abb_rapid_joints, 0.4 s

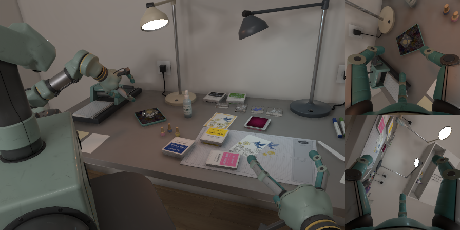R joints 30 4 13 117 -133 109 113, 499 -75 920, 34 94 -1, 2 1 100, 137, tips 0 -77 146, 66 38 147, -66 39 146. L joints 112 114 -84 125 -141 98 -112, 317 630 926, 61 37 -70, 15 -92 -36, 86, tips 0 51 147, 44 -26 146, -44 -26 146. Torso joints 183. Camera 128 -442 1309, 30 85 -43, 92 -37 -8
T_ROB_R: MoveAbsJ [30.1,3.8,12.8,117.1,-132.9,108.7,113.2], vmax, fine, tool0;
T_ROB_R: g_MoveTo 136.7;
T_ROB_R: Set_thumb [0.0,-76.7,146.4];
T_ROB_R: Set_index [65.9,38.2,146.7];
T_ROB_R: Set_middle [-65.7,38.5,146.3];
T_ROB_L: MoveAbsJ [111.8,114.3,-83.6,124.7,-141.5,97.9,-111.6], vmax, fine, tool0;
T_ROB_L: g_MoveTo 86.4;
T_ROB_L: Set_thumb [0.0,51.3,146.8];
T_ROB_L: Set_index [44.2,-25.8,146.5];
T_ROB_L: Set_middle [-44.1,-25.8,146.3];
Set_torso [182.7];

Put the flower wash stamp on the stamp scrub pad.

Stop;
